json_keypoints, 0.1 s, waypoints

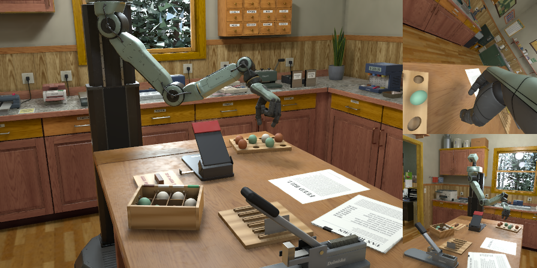R 490 553 155, 15 -20 -97, 83 56 1, 26, tips 19 25 149, 20 88 150, 8 52 89, -14 49 80. Base. Camera 1932 -252 574, -91 32 -27, 34 94 -2
{"arm": {"points": [472.3, 577.7, 271.1, 471.2, 540.3, 154.8, 509.4, 566.1, 155.2], "thumb": [19.4, 24.7, 148.7], "index": [19.7, 87.6, 150.4], "middle": [8.4, 52.2, 89.4], "ring": [-13.8, 48.6, 79.6]}, "base": [0.0, 0.0, 0.000]}

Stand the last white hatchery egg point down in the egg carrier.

{"arm": {"points": [404.8, 617.5, 262.3, 403.9, 578.4, 146.6, 442.0, 604.4, 146.7], "thumb": [19.5, 24.5, 148.7], "index": [19.6, 87.5, 150.4], "middle": [8.3, 52.4, 89.3], "ring": [-13.8, 48.7, 79.0]}}
